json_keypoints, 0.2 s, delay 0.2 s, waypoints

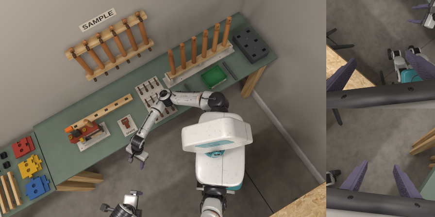R 506 76 88, 17 38 -91, 91 -42 -1, 67. L 382 303 485, 0 0 -100, 0 -100 0, 128. Base. Camera 144 205 1631, 14 -31 -94, -99 -10 -12
{"right": {"points": [485.0, 29.5, 197.1, 466.2, 94.2, 88.6, 545.1, 57.2, 87.9]}, "left": {"points": [382.2, 302.9, 604.6, 382.2, 228.9, 484.6, 382.1, 376.9, 484.6]}, "base": [0.0, 0.0, 0.000]}

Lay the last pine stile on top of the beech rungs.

{"right": {"points": [483.8, 29.3, 197.3, 465.6, 94.5, 89.1, 544.4, 57.4, 88.5]}, "left": {"points": [381.4, 303.2, 604.8, 381.4, 229.1, 484.8, 381.4, 377.1, 484.7]}, "base": [46.0, 0.0, 0.000]}
